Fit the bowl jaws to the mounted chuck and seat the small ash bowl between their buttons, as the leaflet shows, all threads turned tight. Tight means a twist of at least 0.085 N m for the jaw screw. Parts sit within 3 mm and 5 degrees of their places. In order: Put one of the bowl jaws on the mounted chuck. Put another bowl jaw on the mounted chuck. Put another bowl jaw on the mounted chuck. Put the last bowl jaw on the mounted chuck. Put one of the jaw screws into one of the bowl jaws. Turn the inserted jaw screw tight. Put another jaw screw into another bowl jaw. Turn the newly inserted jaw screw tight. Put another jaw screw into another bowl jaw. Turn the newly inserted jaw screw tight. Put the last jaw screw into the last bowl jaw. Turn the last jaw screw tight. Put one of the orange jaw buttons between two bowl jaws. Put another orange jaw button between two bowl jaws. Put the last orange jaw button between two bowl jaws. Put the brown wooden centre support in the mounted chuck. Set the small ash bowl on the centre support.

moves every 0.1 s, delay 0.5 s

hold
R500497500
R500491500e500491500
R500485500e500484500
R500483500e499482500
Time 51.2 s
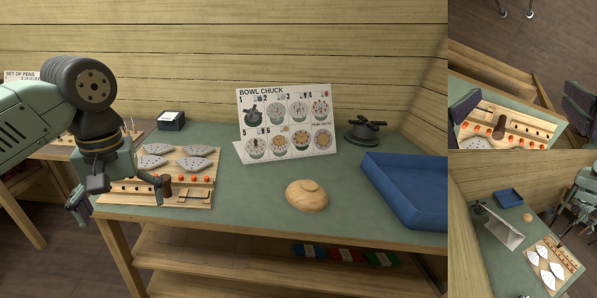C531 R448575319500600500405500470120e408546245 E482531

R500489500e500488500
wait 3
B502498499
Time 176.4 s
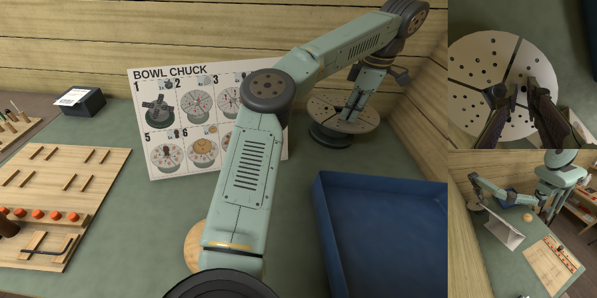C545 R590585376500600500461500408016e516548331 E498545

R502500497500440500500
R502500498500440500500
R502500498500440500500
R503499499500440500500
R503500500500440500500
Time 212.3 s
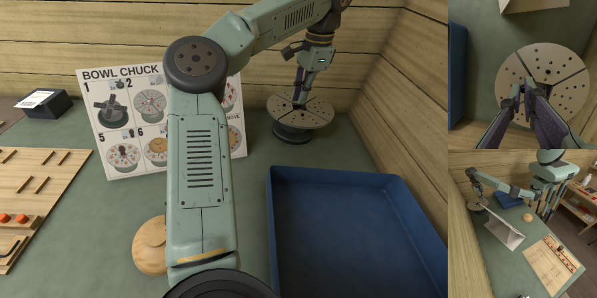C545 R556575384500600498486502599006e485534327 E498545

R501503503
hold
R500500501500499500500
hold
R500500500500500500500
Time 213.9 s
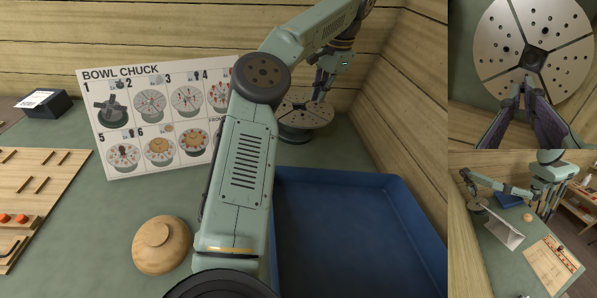C545 R571581392500600500472500596006e510541329 E498545

R501505500
R500506500
R500505500
R499503500
hold
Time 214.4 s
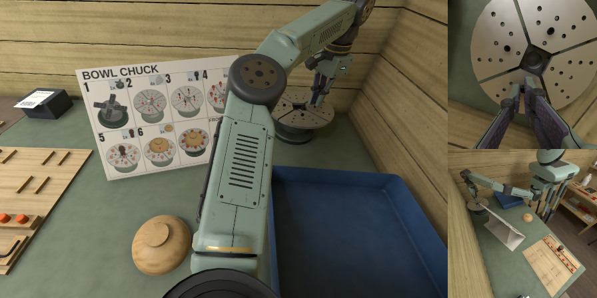C545 R571584392500600500468500595006e509542330 E498545

R499502500499499500500
hold
hold
R499502500500525500500
R499502500500550500500
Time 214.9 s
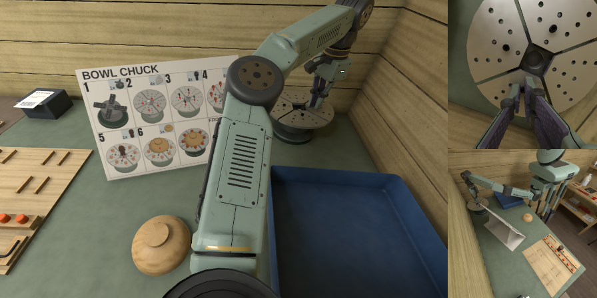C545 R571586392500600500468499595006e508543330 E498545

R498502501500559500500
R498502501500560500500
R499502501500560500500
R499502501500560500500
R499502502500561500500
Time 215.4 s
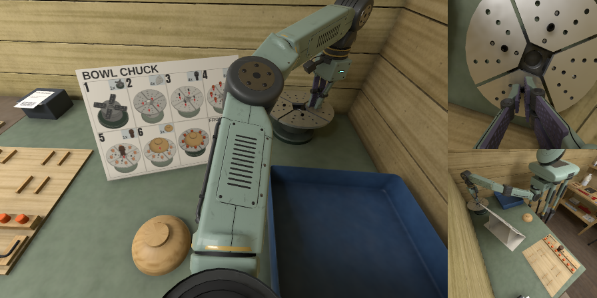C545 R571586392500600500481500598006e508543330 E498545

R499502502500561500500
R500502502500560500500
R500502502500560500500
R500502502500561500500
R500502501500561500500
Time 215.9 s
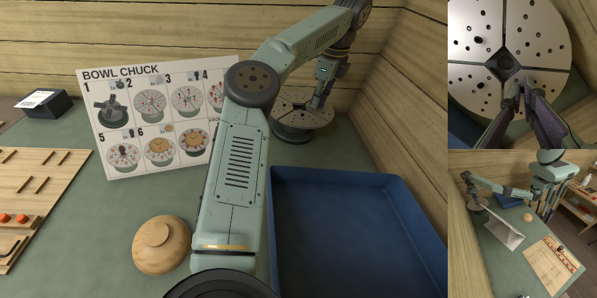C545 R571586392500600500579500562006e508545331 E498545

R501502501500560500500
R501502501500561500500
R501502501500560499500
R501502501500561499500
R501502500500561500500
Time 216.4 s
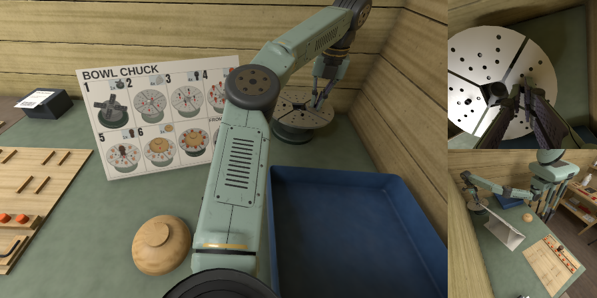C545 R571586393500600500590500456006e509547332 E498545

R501502500500560500500
R501502500500559500500
R501502499500560500500
R500502499500560500500
R500502499500561500500
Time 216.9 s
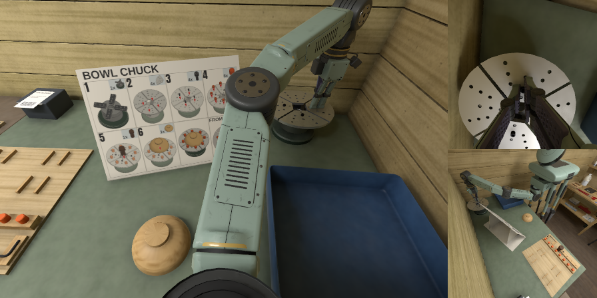C545 R571586393500600500499500400006e509548332 E498545

R500502499500561500500
R500502499500558500500
R500502499499535500500
R500502500499514500510
R500502500500503500500
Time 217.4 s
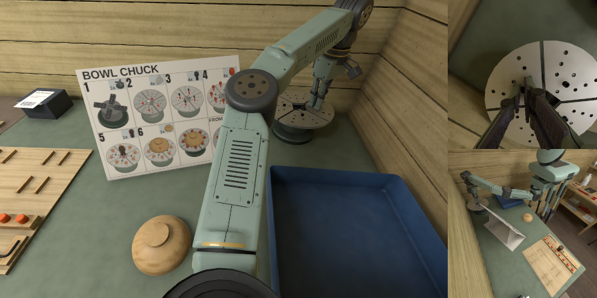C545 R572586393500600500410500456006e509549332 E498545

R500501500500496500500
R500499500500474500500
R500498501500452500500
R500498501500443500500
R500499500500442500500
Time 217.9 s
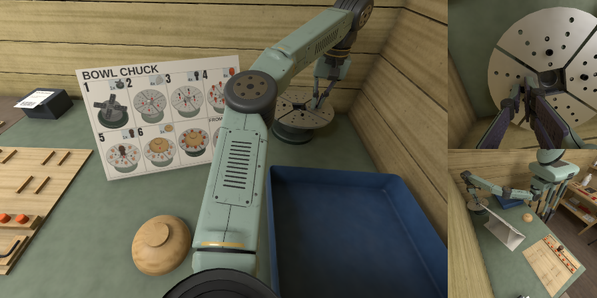C545 R572586393500600500405500531007e509550333 E498545

R500500501500440500500
R499500501500439500500
R499500501500440500500
R498499500500441500500
R498499500500440500500
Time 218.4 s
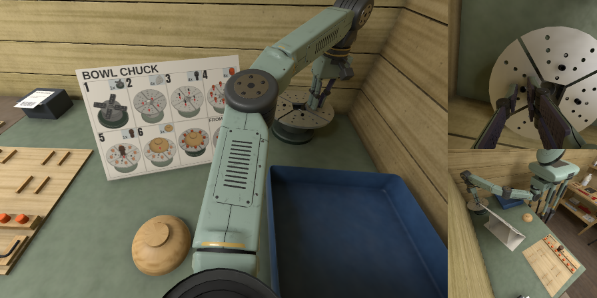C545 R572586393500600500403500474016e509549332 E498545

R498500499500441500500
R499501498500440500500
R500500498500440500500
R500500498500439500500
R500500498500439500500
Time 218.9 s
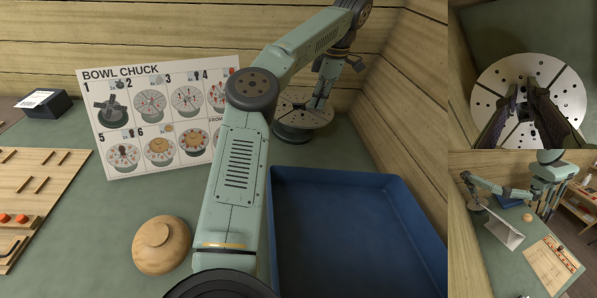C545 R571585393500600500482500402016e509548332 E498545

R501500498500440500500
R502499498500440500500
R503500499500440500500
R503500500500440500500
R503500501500440500500
